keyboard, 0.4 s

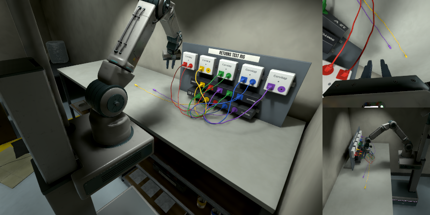R 65 328 1102, -5 91 42, -99 1 -14, 24. Base. Camera 551, 1 51 86, 100 -2 0

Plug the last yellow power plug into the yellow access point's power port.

> a84 f40 w55 q10
